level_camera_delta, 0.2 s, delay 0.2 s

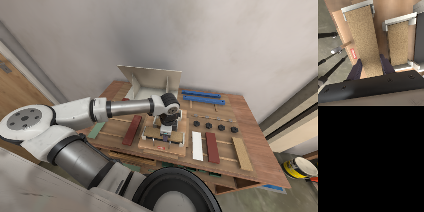R 38 503 278, 0 100 0, 20 0 98, 50. Base. Camera 591, 0 72 69, 100 0 0

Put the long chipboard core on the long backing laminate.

R500520500500500500495
